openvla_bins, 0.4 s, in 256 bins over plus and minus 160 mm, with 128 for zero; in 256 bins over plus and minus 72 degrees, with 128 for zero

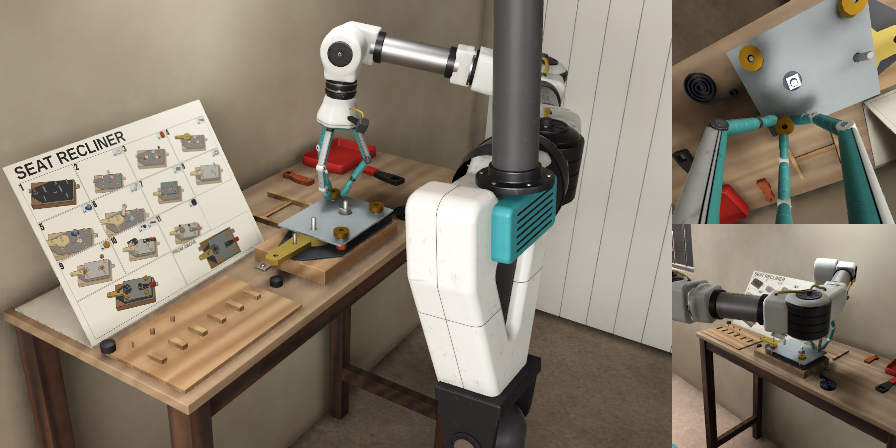R -5 -65 1578, -7 88 46, -100 -5 -5, 22, tips 0 -17 198, 16 10 198, -15 8 198. Base. Camera 708, 1 -90 -44

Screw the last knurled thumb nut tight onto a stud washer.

128 128 128 129 71 100 38 128 116 131 145 138 134 112 135 134 128 128 128
